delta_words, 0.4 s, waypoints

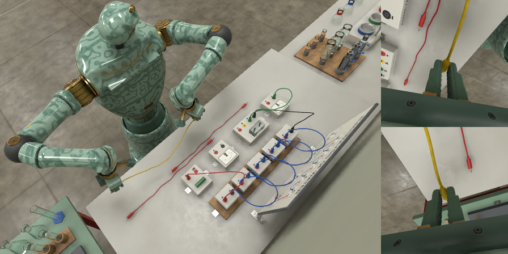R -395 917 301, -14 98 -13, 59 -2 -81, 10. L -80 921 603, 14 98 16, -85 3 53, 10. Base. Camera 1854, -9 85 51, 99 11 0

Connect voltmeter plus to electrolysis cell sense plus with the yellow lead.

R right 99 up 54 away 76 tipaway 12 cw 6 tipright 18 close 10 L right 63 up 53 away 45 tipnear 20 ccw 13 tipleft 8 close 10 B500500500
